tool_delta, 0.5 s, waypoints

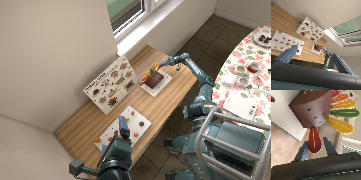R 145 1028 801, -93 36 -1, -33 -87 -37, 47. L -108 462 92, -20 63 75, 53 -57 63, 110. Base. Camera 1114, -7 88 48, 100 8 0

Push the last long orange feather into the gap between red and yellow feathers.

R503503460500500500500 B500500500
